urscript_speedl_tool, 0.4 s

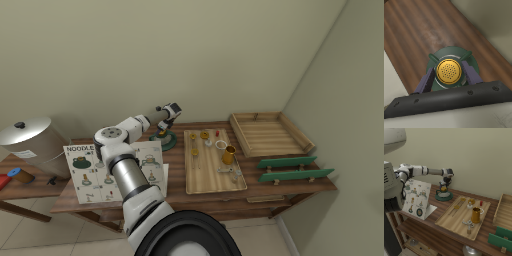R -211 592 616, -52 83 20, 36 0 93, 65. Base. Camera 703, 0 69 73, 100 0 0

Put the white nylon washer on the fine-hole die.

speedl(in_tool([0.011, 0.005, -0.043, 0.00, -0.01, 0.02]), a=5)
rq_move(104)
set_base([0.000, 0.000, 0.000])
